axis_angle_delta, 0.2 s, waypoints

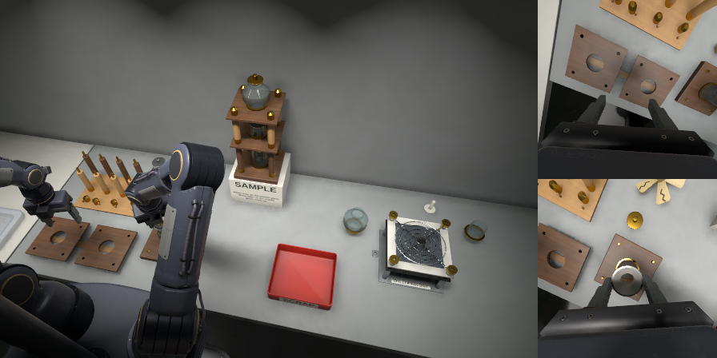R 409 19 945, 17 10 -98, 53 -85 0, 55. L 330 302 982, 1 0 -100, 33 -94 0, 76. Base. Camera -119 -472 1887, 63 15 -77, 21 -98 -2

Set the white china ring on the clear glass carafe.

right position: 0.0 0.3 0.0; rotation: 0.52 -0.11 0.84 0.4; gripper: 4.5
left position: 0.0 -0.1 0.0; rotation: 0.77 0.25 -0.59 0.2
base: 0.0 0.0 0.0
